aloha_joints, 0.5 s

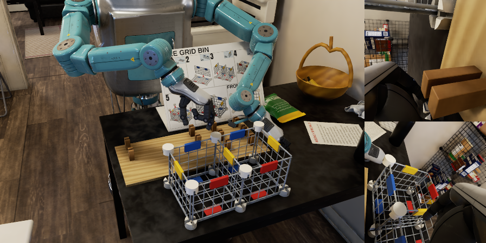R joints 88 15 -68 71 69 -63 4, 640 -4 198, 3 3 -100, 68 74 4, 33, tips 15 13 124, 15 80 125, 6 43 74. L joints 82 33 -105 80 23 -80 58, 611 336 17, -4 68 -73, -100 -6 0, 18, tips 15 -23 125, 15 -67 126, 6 -44 74. Torso joints 235. Camera 1319 -299 681, -79 29 -54, 34 94 0
[1.437, 0.581, -1.827, 1.393, 0.400, -1.396, 1.018, 0.18, 0.015, -0.023, 0.125, 0.015, -0.067, 0.126, 0.006, -0.044, 0.074, 1.538, 0.260, -1.193, 1.231, 1.201, -1.106, 0.069, 0.35, 0.015, 0.013, 0.124, 0.015, 0.080, 0.125, 0.006, 0.043, 0.074, 0.235]

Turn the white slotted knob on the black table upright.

[1.438, 0.583, -1.827, 1.395, 0.400, -1.395, 1.018, 0.01, 0.016, -0.041, 0.121, 0.017, -0.050, 0.121, 0.006, -0.044, 0.071, 1.538, 0.260, -1.192, 1.231, 1.201, -1.106, 0.070, 0.35, 0.016, 0.013, 0.124, 0.015, 0.080, 0.125, 0.006, 0.044, 0.074, 0.235]
